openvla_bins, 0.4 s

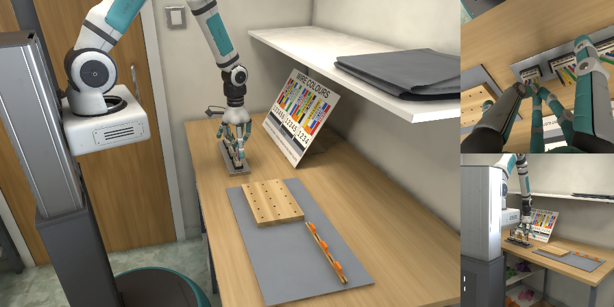R 25 -38 1172, 4 88 47, 89 -25 38, 1, tips 0 -7 147, 93 -30 144, 5 7 147, -6 8 147, -94 -31 144. Base. Camera 630, -4 -88 -48

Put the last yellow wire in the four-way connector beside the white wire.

128 128 128 128 128 128 255 129 41 116 143 123 117 179 198 119 75 200 116 121 126 121 128 128 128
